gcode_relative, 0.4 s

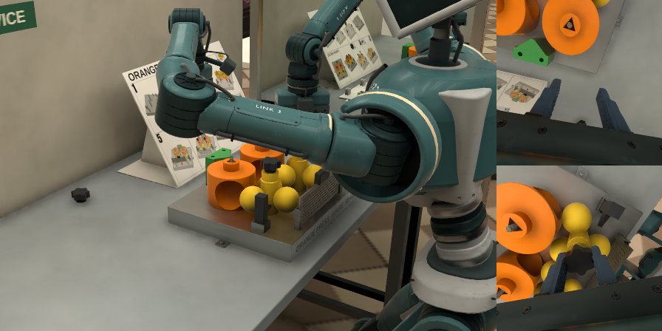R 310 -30 149, -1 1 -100, -79 -61 0, 36. L 483 139 209, 0 0 -100, -4 100 0, 54. Base. Camera -236 1103 644, 47 -79 -40, -86 -52 1

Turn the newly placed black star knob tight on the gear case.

T1 G91 G1 X0.0 Y0.1 Z0.0 A-0.3 B0.0 C5.9 S49.2
